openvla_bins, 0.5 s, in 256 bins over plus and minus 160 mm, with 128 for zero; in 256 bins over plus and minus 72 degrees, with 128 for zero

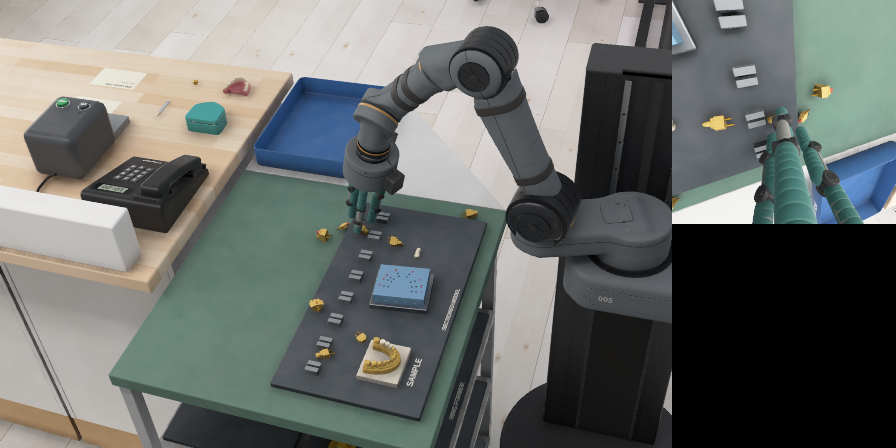R 49 -11 1827, -9 62 78, -96 16 -24, 30. Base. Camera 1255, -9 -74 -66

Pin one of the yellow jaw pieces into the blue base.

127 136 139 128 128 128 49 128 128 128
